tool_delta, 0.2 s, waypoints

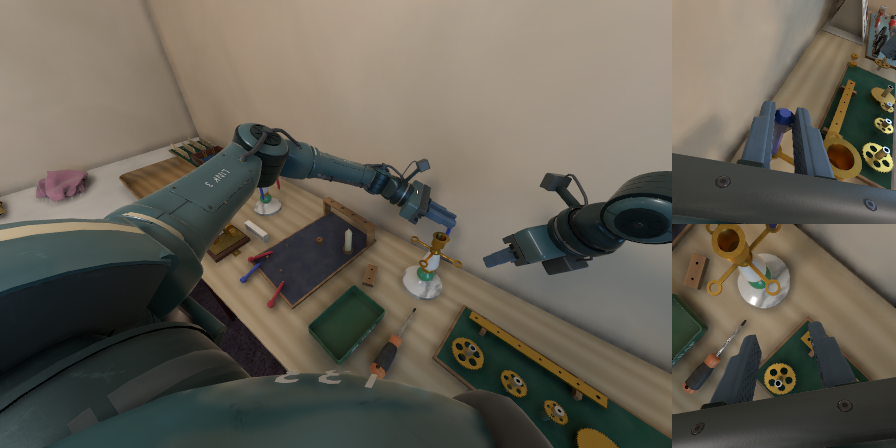R 317 338 278, -9 91 41, 98 0 22, 44. L 283 372 429, 87 34 -35, -38 1 -93, 17. Base. Head 32 42. Camera 579, 0 67 74, 100 0 0

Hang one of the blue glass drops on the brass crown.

R500500500 L481500507500500500483 B500500500
